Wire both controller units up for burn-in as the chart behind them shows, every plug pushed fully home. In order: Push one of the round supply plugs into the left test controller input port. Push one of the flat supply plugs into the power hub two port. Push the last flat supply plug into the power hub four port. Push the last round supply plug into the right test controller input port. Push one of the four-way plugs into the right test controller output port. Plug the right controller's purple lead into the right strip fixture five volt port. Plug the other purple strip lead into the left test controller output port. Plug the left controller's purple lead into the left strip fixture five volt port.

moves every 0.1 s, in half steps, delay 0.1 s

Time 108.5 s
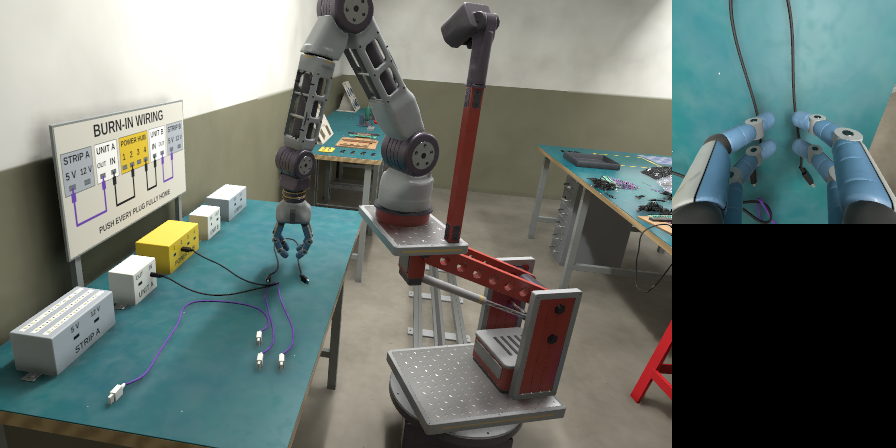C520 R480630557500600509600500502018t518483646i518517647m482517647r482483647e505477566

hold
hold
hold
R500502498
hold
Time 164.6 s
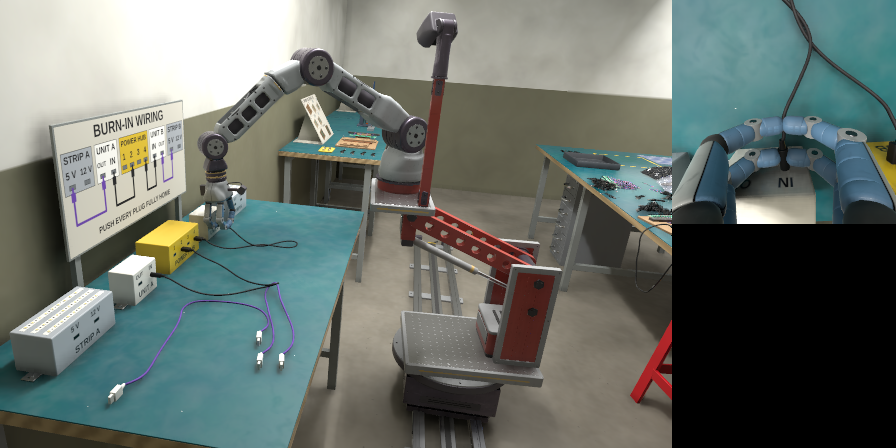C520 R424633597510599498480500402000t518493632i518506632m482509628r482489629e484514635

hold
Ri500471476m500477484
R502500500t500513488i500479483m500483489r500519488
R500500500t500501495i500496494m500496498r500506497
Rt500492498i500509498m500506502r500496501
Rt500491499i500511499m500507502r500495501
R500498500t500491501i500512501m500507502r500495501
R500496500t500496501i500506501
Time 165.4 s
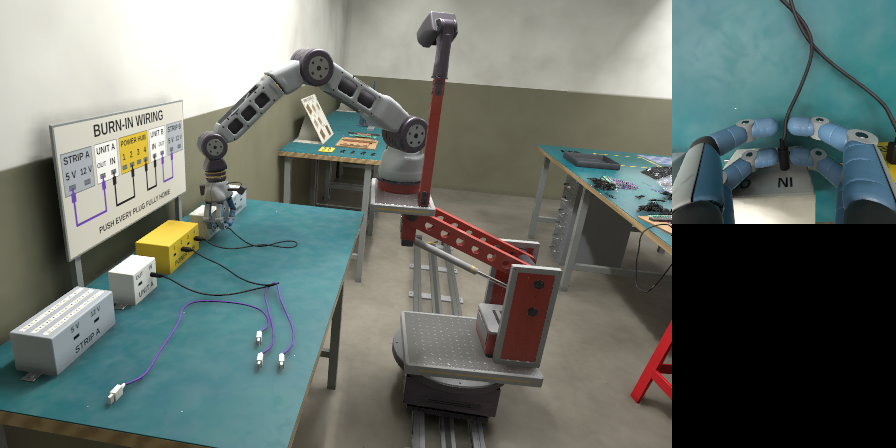C520 R424633597510599498480500402009t518487630i518512630m482513630r482486630e484514635

R502488500t500499500i500501500m500501500r500499500
R504480498i500499500
R510472497
R514470497
R514472499
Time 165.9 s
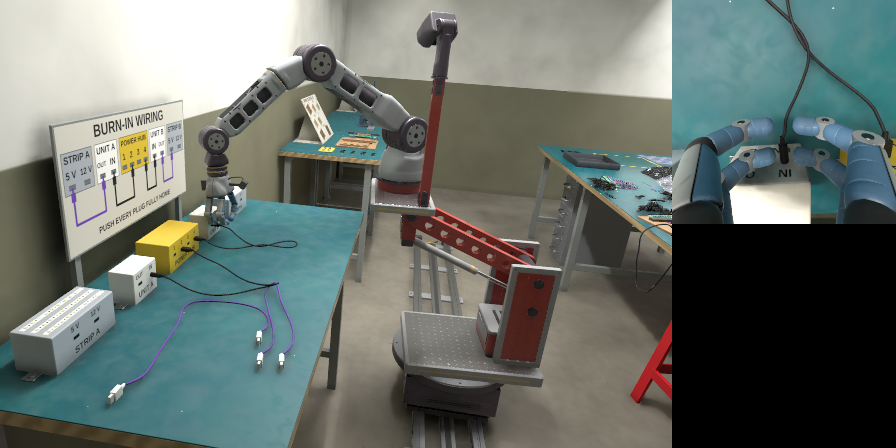C520 R426628597510599498480500402018t518483630i518517630m482517630r482483630e486511635

R510480499
R506492499
hold
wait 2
Rt500498503i500502503m500502503r500498503
Rt500487511i500514511m500514511r500486511
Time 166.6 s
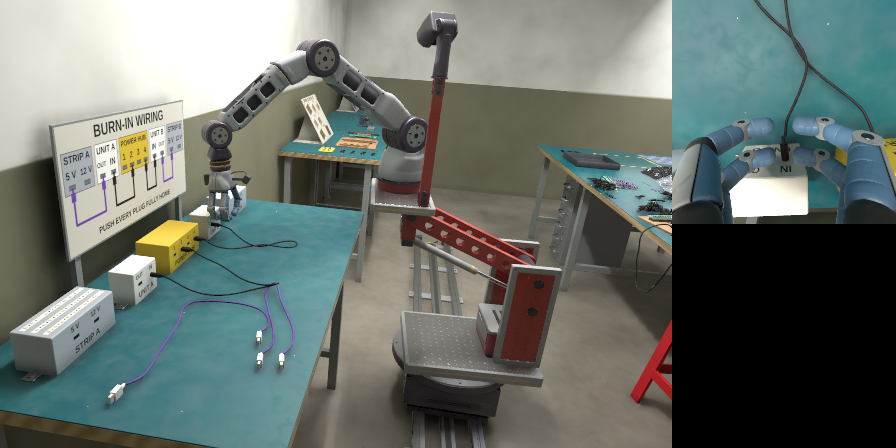C520 R427625597510599498480500402018t518483631i518517631m482517631r482483630e488507636

Rt500467517i500535517m500534517r500466517
Rt500454513i500544513m500544513r500456513
Rt500462505i500539505m500539505r500462505
Rt500475499i500526499m500527499r500474499
hold
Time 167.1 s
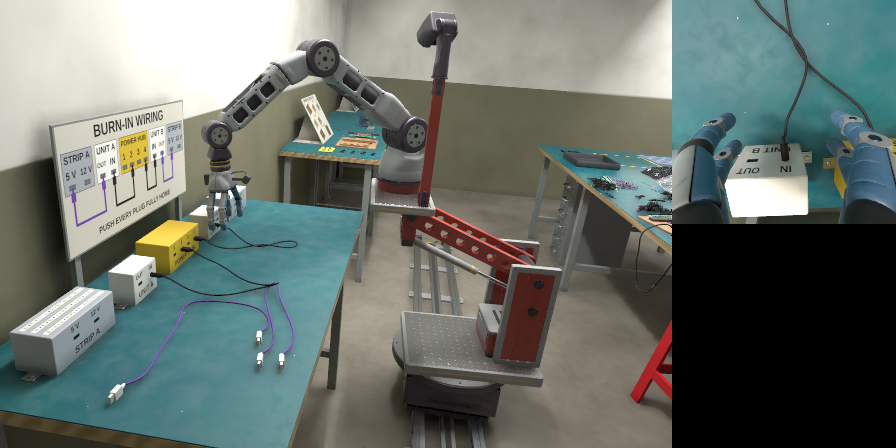C520 R427625597510599498480500402115t518434648i518565648m482565648r482436648e488507636

hold
Rm500501500
R500488500
R500470500
R502456500
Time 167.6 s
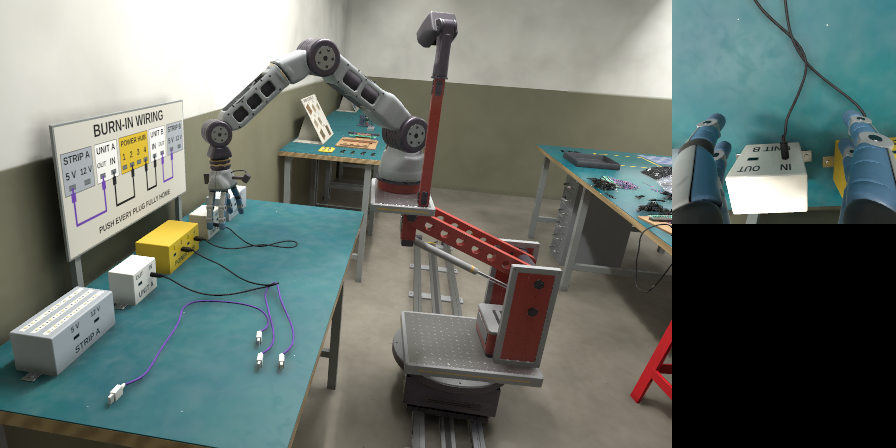C520 R427623597510599498480500402126t518426647i518574647m482574647r482426647e489507636

R504452500
R504462500
R502482500
hold
hold
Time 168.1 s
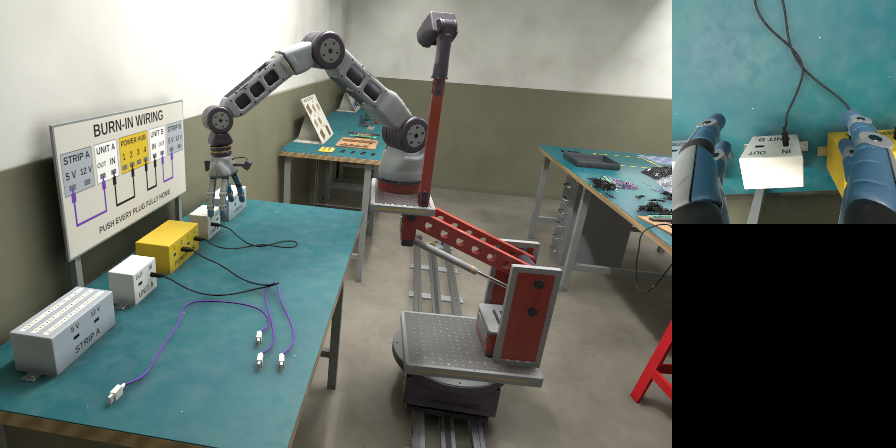C520 R428614597510599498480500402126t518426647i518574647m482574647r482426647e492501637

hold
B500502500
B500507500
B501515500
B502524500
B502533500
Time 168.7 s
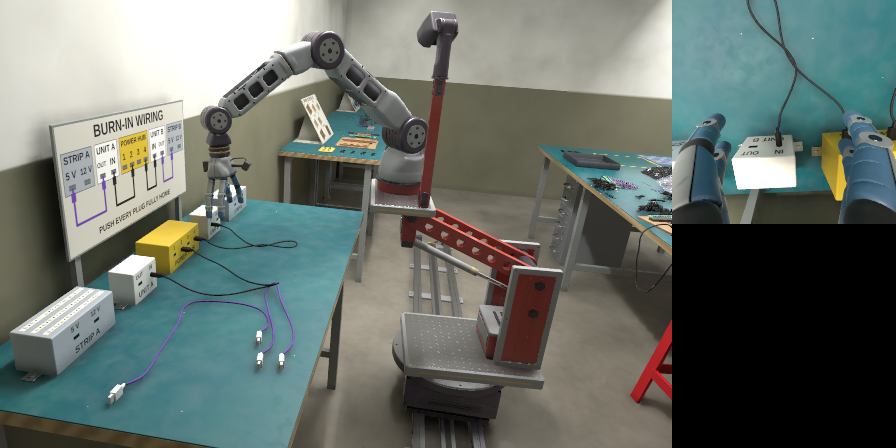C520 R427614593510599498480500402126t518426647i518574647m482574647r482426647e491501635

B503540500
B504546500
B504552500
B504558500
B504562500
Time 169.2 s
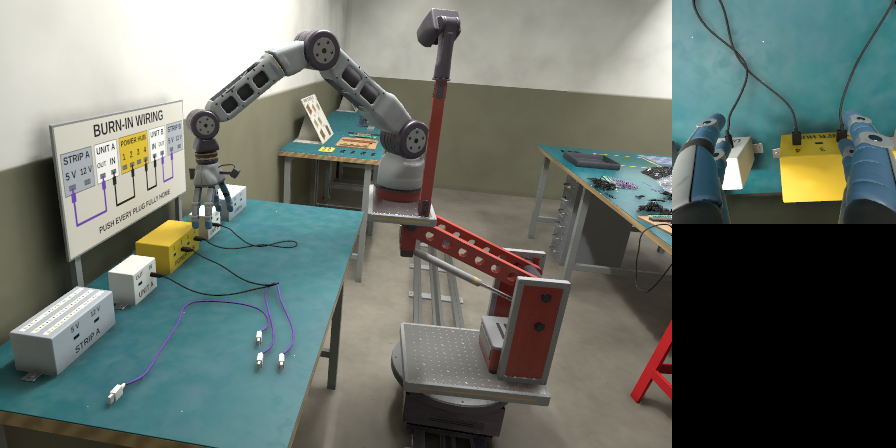C520 R423614569510599498480500402126t518426647i518574647m482574647r482426647e488501612

B505565500
B505568500
B505571500
B505572500
B505571500
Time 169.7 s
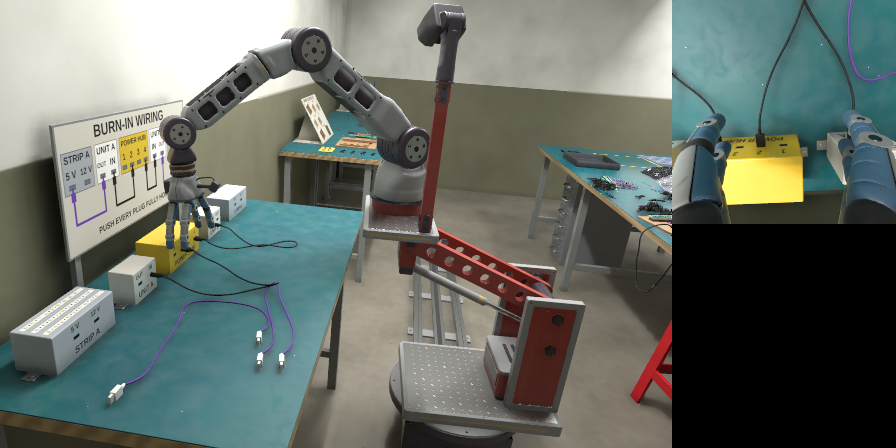C520 R417614532510599498480500402126t518426647i518574647m482574647r482426647e482501577

B505569500
B505567500
B505565500
B504561500
B504556500
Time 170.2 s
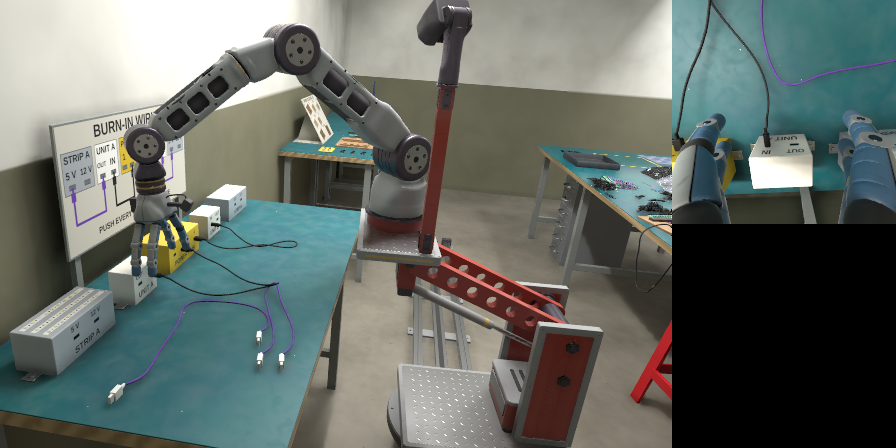C520 R411614496510599498480500402126t518426647i518574647m482574647r482426647e476501540

R500500500 B504550500
B503544500
B503537500
B502529500
B501521500
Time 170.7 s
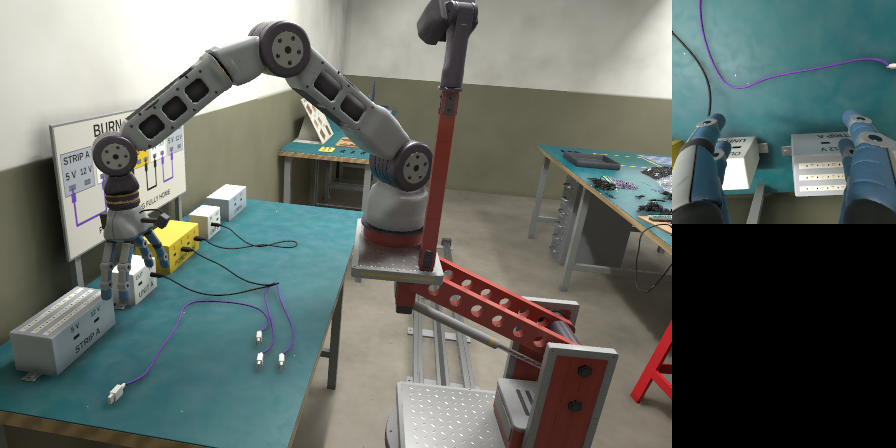C520 R407614472510599498480500402126t518426647i518574647m482574647r482426647e472502514

B501513500
B501506500
hold
hold
hold
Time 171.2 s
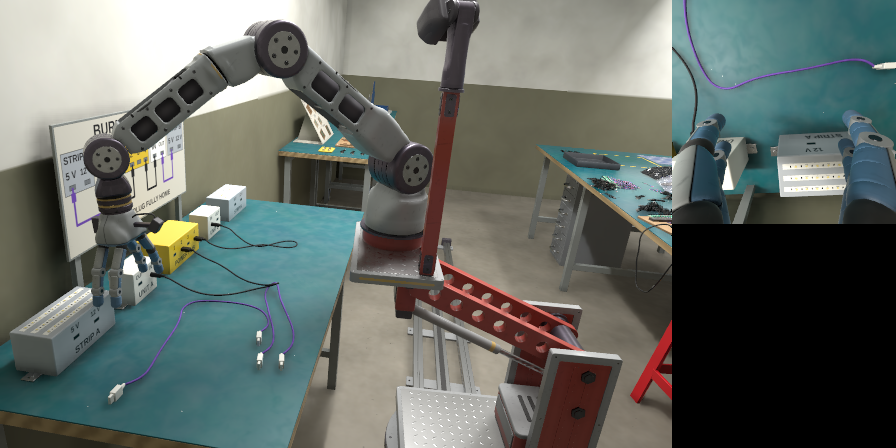C520 R407614467510599498480500402126t518426647i518574647m482574647r482426647e471502508

hold
hold
R522500498500498500500t501503500i500497500m500496500r500504500
R547500497500494500500t501507500i500493500m500493500r500507500
R558498500500482500500t500510500i500491500m500490500r500509500
R560500508500472500500t500510499i500490499m500490499r500510499
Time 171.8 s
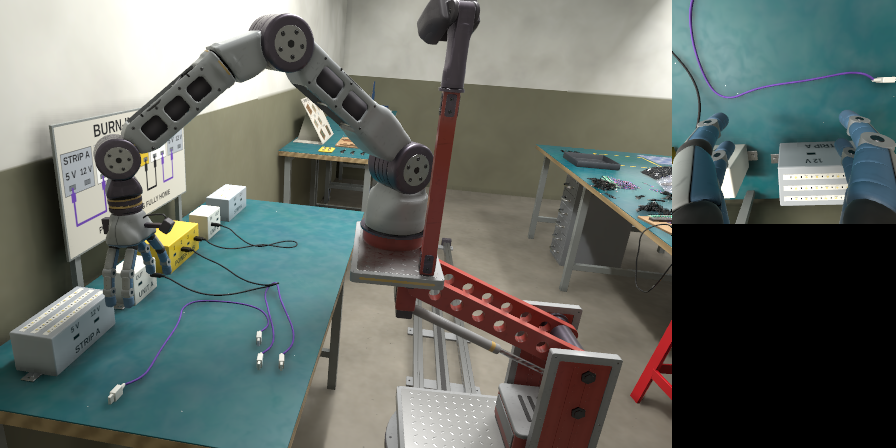C520 R413614467510599498484500401121t519431647i518568647m482568647r482432647e473499508

R555500513500464500500t500508499i500490499m500490499r500510499
R547500515500460500500t500506500i500489500m500490500r500511500
R541500516500460498500t500506500i500489500m500490500r500510500
R539500516500460498500t500506500i500489500m500489500r500511500
R537500516500460500500t500507500i500489500m500488500r500511500
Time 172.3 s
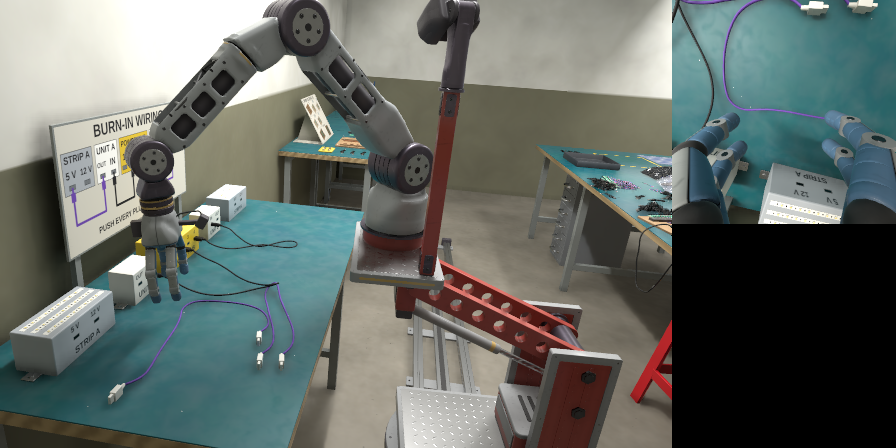C520 R426614470510599501519500402092t519444647i518552647m482552647r482448646e481491508

R539500516500460500500t500507500i500489500m500488500r500512500
R539498516500460500500t500508500i500489500m500488500r500512500
R538500518502460500500t500508500i500488500m500489500r500512500
R536500518502460500500t500509500i500488500m500489500r500512500
R535500515500460500500t500509500i500488500m500489500r500512500
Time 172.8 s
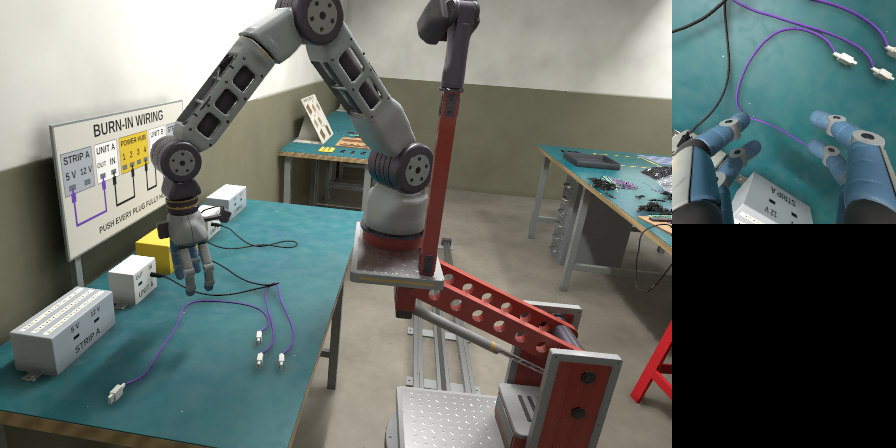C520 R436614475509600505550500414066t519455647i518537646m482536647r482464646e487485510

R537498516500460500500t500509500i500488500m500488500r500512500
R537500516500460498500t500510500i500488500m500488500r500511500
R537500514500460498500t500510500i500495500m500495500r500505500
R535500515500460500500t500511500i500495500m500495500r500505500
R535500515500460500500t500511500
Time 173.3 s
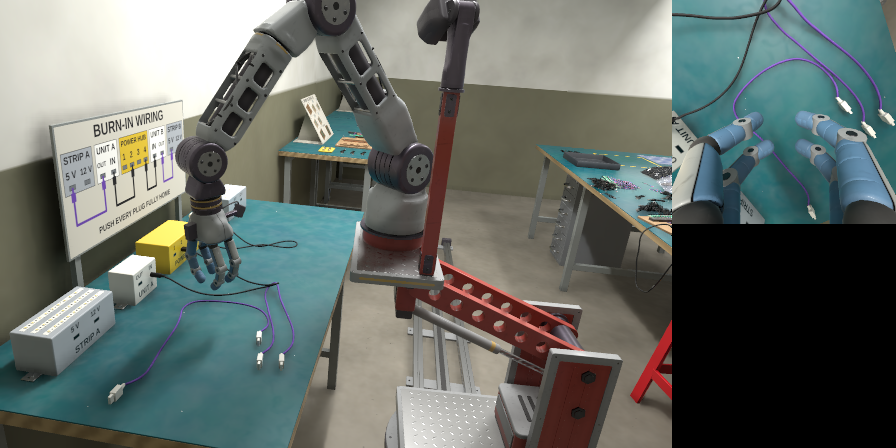C520 R446614479506599508581500442033t519471647i518520647m482521647r482480646e492481511

R535500514500460500500t500503499i500495499m500494499r500505499
R535500514500460500500t500511496i500481493m500481493r500518493
R535500514500460500500t500503500i500499500m500499500r500499500
R537506514500460500500t500504499i500497499m500497499r500503499
R539512512500462500500t500499502i500509503m500509503r500491503
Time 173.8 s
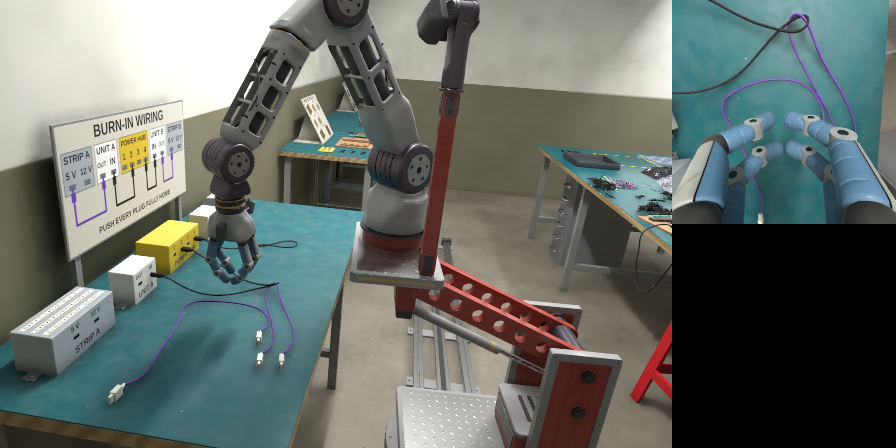C520 R456614483502600509597500476011t519483645i518510644m482510644r482489644e499476513

R539526512500466500500i500506502
R539540512500470500500r500495502
R537548510500476498500
R533550507500484498500
R525544507500492500500
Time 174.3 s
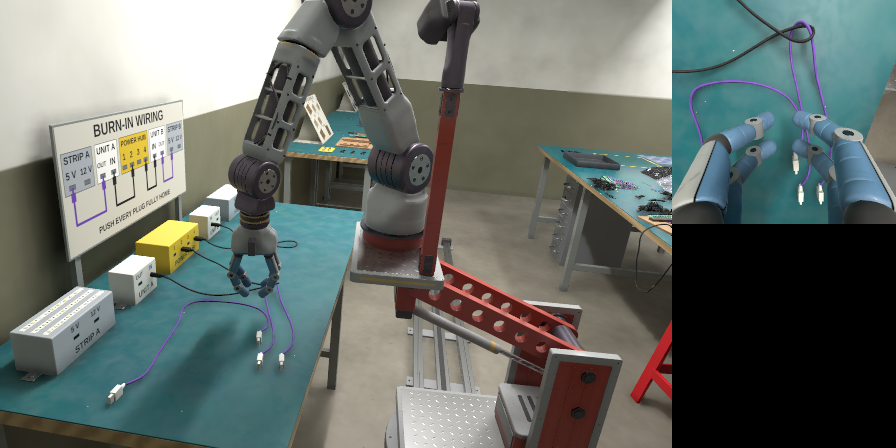C520 R465622486500600510600500502018t519483647i518517647m482517646r482483646e500477510

R518534504500494500500m500501500
R510518501
R504506500
hold
hold
hold
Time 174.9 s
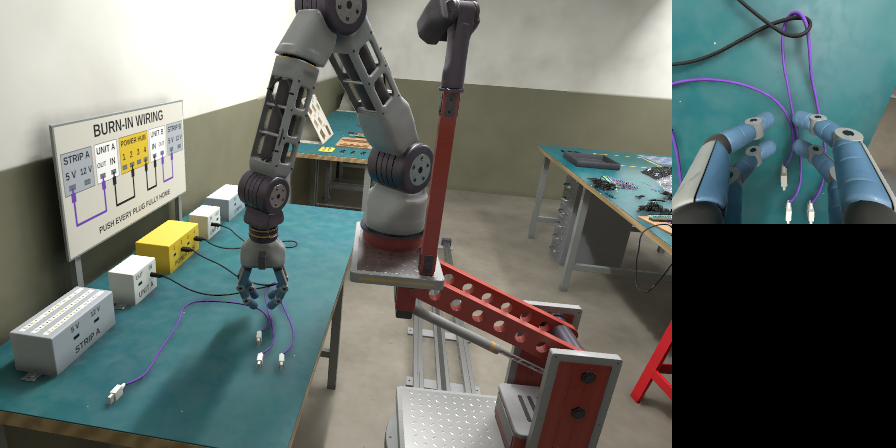C520 R469630487500600510600500507019t519483647i518517647m482518646r482483647e497480506

hold
hold
R500500502
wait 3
R502502478502500500500
R503504454506500501500
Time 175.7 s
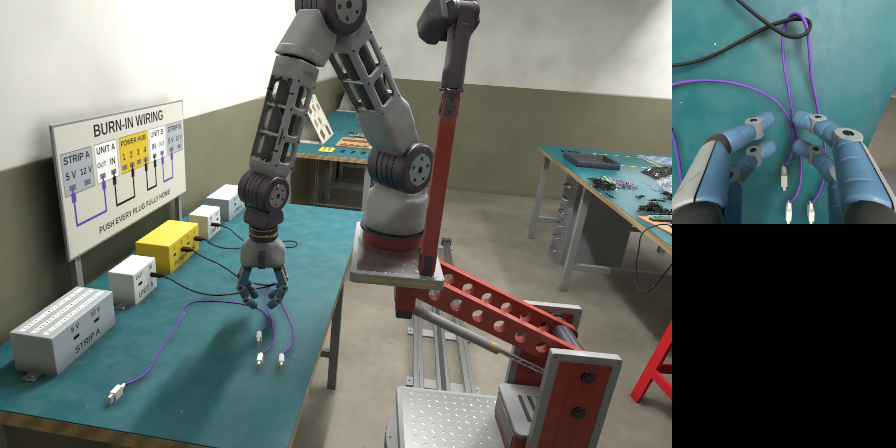C520 R469630487500600510600500507019t519483647i518517647m482518646r482483647e497480506

R502504438508500501500
R502506436506500503500
R502512436506502503500
R504518444506502501500
R502526464
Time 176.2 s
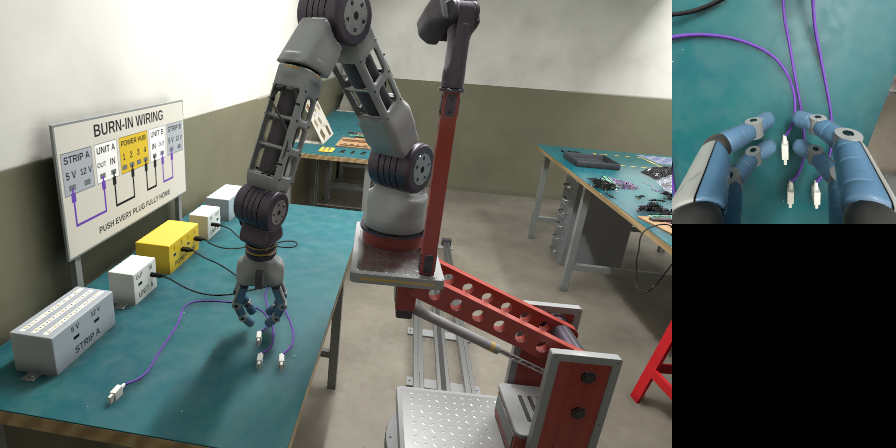C520 R470632471498599516600501507019t519483647i518517647m482518646r482483647e499485496

R501528486
R500520498
R500506500
hold
hold
Rt500503500i500496500m500497500r500504500
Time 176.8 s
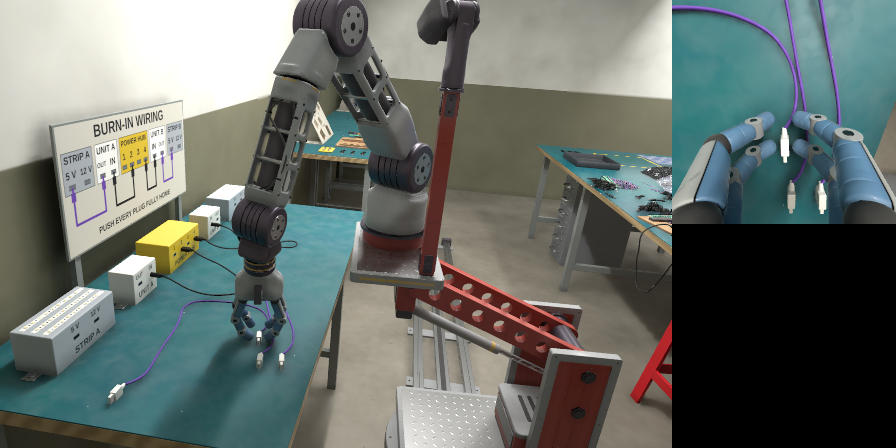C520 R470637468499599517600500506019t519483647i518517647m482518646r482483647e498490490

Rt500505500i500495500m500496500r500505500
Rt500505500i500495500m500496500r500505500
Rt500505500i500495500m500495500r500505500
Rt500505500i500495500m500495500r500505500
Rt500505500i500495500m500495500r500505500
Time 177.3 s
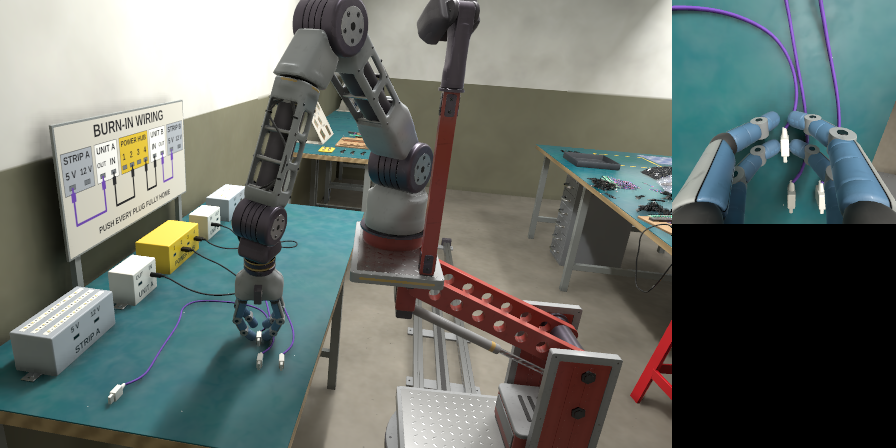C520 R470636468499599517600500506008t519488647i518512647m482513646r482488647e498490490

Rt500505500i500495500m500501500r500501500
Rt500501500i500498499m500497499r500503499
Rt500507496i500489494m500486494r500514493
Rt500516490i500475485m500472485r500528484
Rt500519488i500472482m500468481r500532480
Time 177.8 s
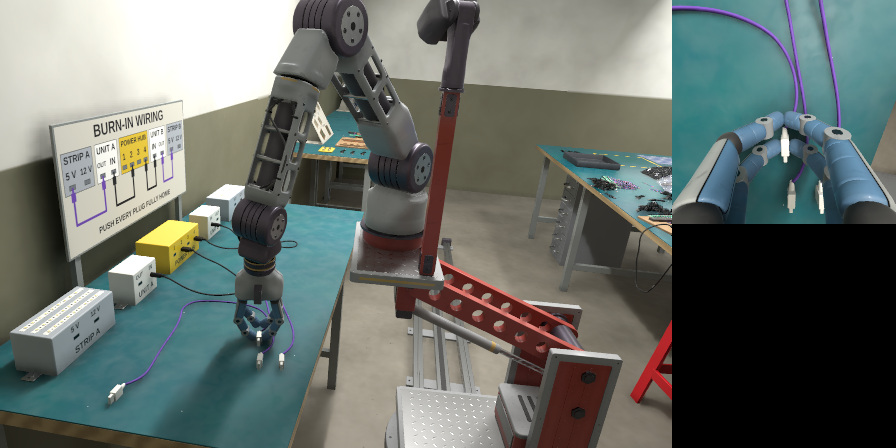C520 R470636468499599517600500506000t519494646i518506645m482511647r482490647e498490491

Rt500512494i500481490m500478489r500522489
Rt500504498i500492496m500488495r500513495
R498498500t500498500i500500499m500495499r500505499
R494494499i500500499
R488492499r500506498
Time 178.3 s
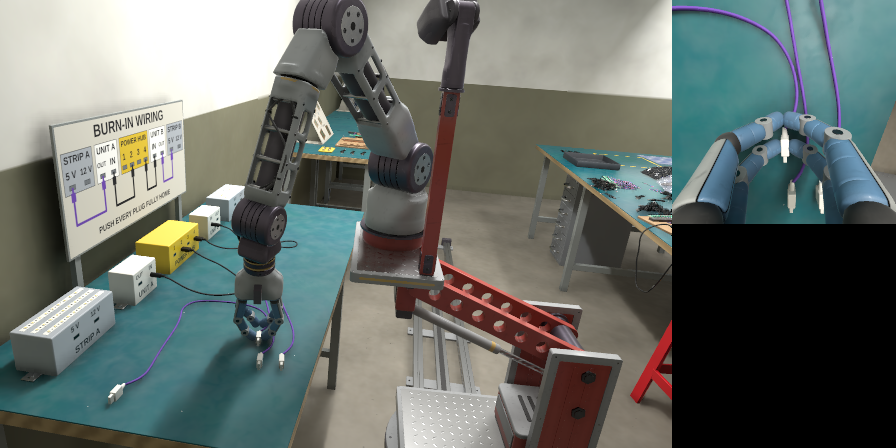C520 R470636468499599517600500506000t519493645i518506645m482512647r482490647e498490491

R480494500i500499500
R474498499t500511494i500484492m500479489r500521489
R474502497t500521487i500470481m500465478r500535477
R480506498t500523485i500467477m500461474r500539473
R490508501t500516490i500476485m500469482r500531481
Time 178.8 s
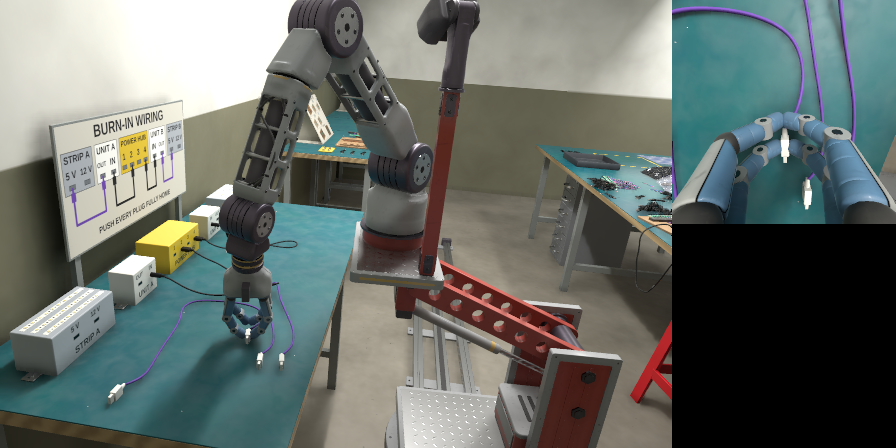C520 R465635467499599517600500506000t519494644i518505644m482511646r482491646e495490492

R494506499t500509495i500486492m500478489r500522489
Rt500502499i500496498m500488495r500513495
Rt500497500i500504501m500495498r500505498
Rt500497500m500495498
Rt500498500
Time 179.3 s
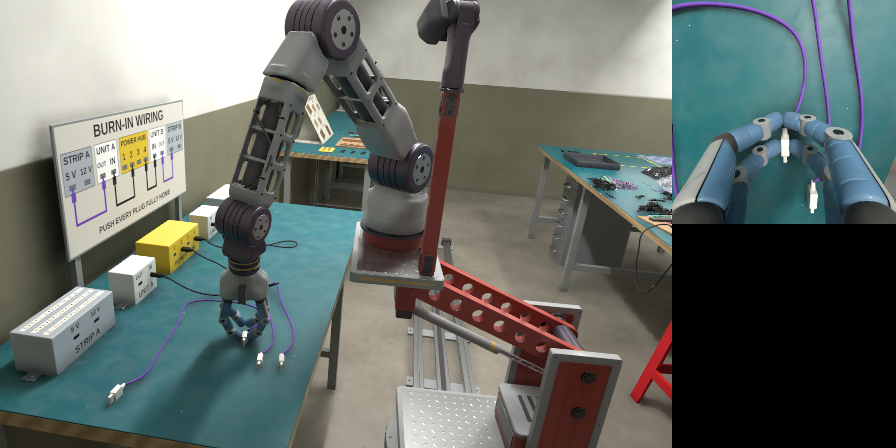C520 R463637467499599517600500506000t519492644i518506645m482512647r482490647e494492491

Rt500506498i500492496m500485494r500515493
Rt500511496i500485493m500480491r500521490
Rt500504499i500493497m500487494r500513494
Rt500493501i500507501m500499498r500500498
Rt500486502i500515503m500506500r500493500
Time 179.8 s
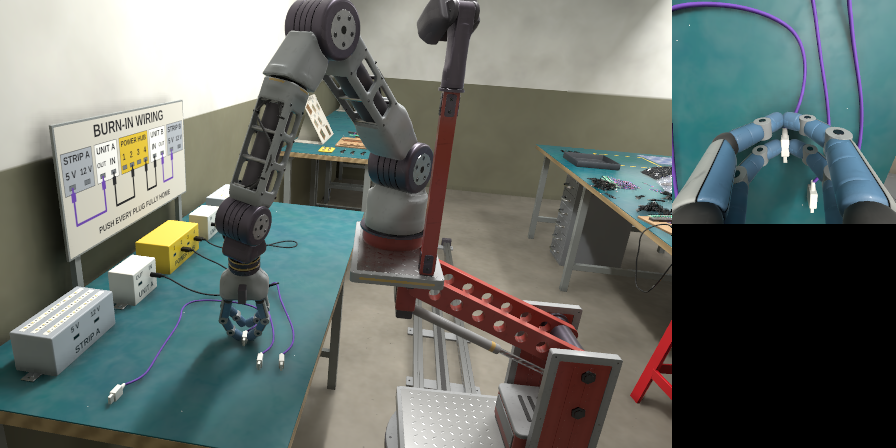C520 R463636467499599517600500506000t519493644i518505644m482511646r482490646e494492491

Rm500507500r500492500
Rm500507501r500492501
Rt500499501i500503501m500503501r500496501
Rr500499500
Rm500499500
R500498500t500501500i500499500r500501500
